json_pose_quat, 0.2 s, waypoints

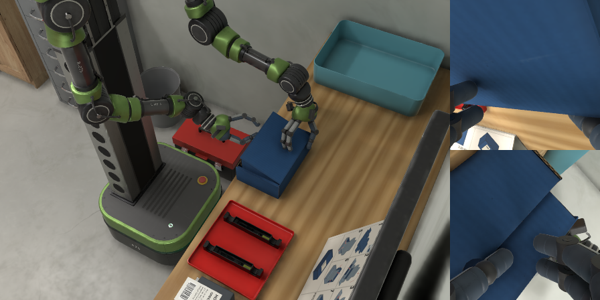R 467 68 96, 88 46 -8, -31 70 65, 18, tips 0 -19 146, 12 16 147, -12 16 146. L 627 79 89, 14 -60 -79, 54 72 -44, 74, tips 0 46 146, 12 -48 146, -12 -43 147. Base. Camera 1010 -932 1522, -33 49 -80, 86 50 -5
{"right": {"position": [0.467, 0.068, 0.096], "rotation": [0.562, 0.081, 0.731, 0.379], "gripper": 0.018, "thumb": [0.000, -0.019, 0.146], "index": [0.012, 0.016, 0.147], "middle": [-0.012, 0.016, 0.146]}, "left": {"position": [0.627, 0.079, 0.089], "rotation": [0.155, 0.248, 0.913, -0.284], "gripper": 0.074, "thumb": [0.000, 0.046, 0.146], "index": [0.012, -0.048, 0.146], "middle": [-0.012, -0.043, 0.147]}, "base": [0.000, 0.000, 0.000]}

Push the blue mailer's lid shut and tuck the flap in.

{"right": {"position": [0.466, 0.067, 0.099], "rotation": [0.563, 0.082, 0.731, 0.378], "gripper": 0.020, "thumb": [0.000, -0.021, 0.147], "middle": [-0.012, 0.016, 0.147]}, "left": {"position": [0.625, 0.077, 0.085], "rotation": [0.155, 0.248, 0.915, -0.278], "gripper": 0.052, "thumb": [0.000, 0.037, 0.145], "index": [0.012, -0.036, 0.146], "middle": [-0.012, -0.037, 0.147]}}
